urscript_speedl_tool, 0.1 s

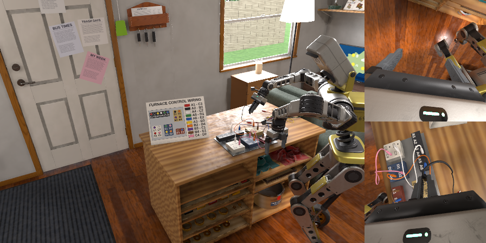R 448 813 1731, -56 80 -21, -34 0 94, 11. L 469 820 1242, 0 100 0, 88 0 47, 110. Base. Camera 990, -2 45 89, 100 5 0

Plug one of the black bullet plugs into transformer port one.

speedl(in_tool([-0.111, 0.004, 0.132, 0.10, 0.43, -0.15]), a=5) # right
rq_move(254) # right
speedl(in_tool([0.000, 0.000, 0.000, 0.00, 0.00, 0.00]), a=5) # left
rq_move(0) # left
set_base([0.000, 0.000, 0.00])
